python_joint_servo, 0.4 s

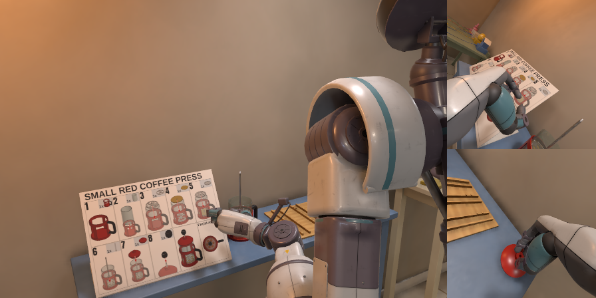R joints 59 38 -32 82 63 -66 -23, 815 -279 51, 0 0 -100, 76 65 0, 11, tips 20 35 154, 35 66 155, 8 67 154. L joints -8 12 -4 138 -62 -52 141, 504 331 168, 98 -1 -20, -4 -99 -15, 9, tips 24 -37 133, 26 -79 135, 9 -54 93. Torso joints 495. Base. Camera -525 583 699, 93 -23 -29, -25 -97 -3
right.servo_j([1.034, 0.665, -0.560, 1.431, 1.095, -1.148, -0.403])
right.gripper.move(0.011)
right.move_thumb(0.020, 0.035, 0.154)
right.move_index(0.035, 0.066, 0.155)
right.move_middle(0.008, 0.067, 0.154)
left.servo_j([-0.148, 0.218, -0.078, 2.408, -1.085, -0.914, 2.463])
left.gripper.move(0.009)
left.move_thumb(0.024, -0.037, 0.133)
left.move_index(0.026, -0.079, 0.135)
left.move_middle(0.009, -0.054, 0.093)
torso.move(0.495)
base.move(0.000, 0.000, 0.000)

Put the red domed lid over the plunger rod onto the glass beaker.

right.gripper.move(0.016)
right.move_thumb(0.019, 0.031, 0.154)
right.move_index(0.035, 0.068, 0.155)
right.move_middle(0.008, 0.070, 0.154)
